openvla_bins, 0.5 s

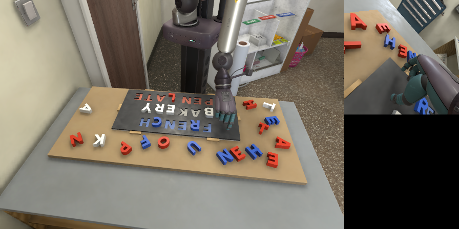R 218 24 829, 1 69 72, 10 72 -69, 44, tips 15 6 124, 15 87 126, 7 43 74, -10 40 66, -21 39 59. Base. Camera 682, -2 -70 -71

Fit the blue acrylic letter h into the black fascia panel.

158 163 94 127 103 103 116 128 128 128 128 128 128 128 128 128 128 128 128 128 128 128 128 128 128
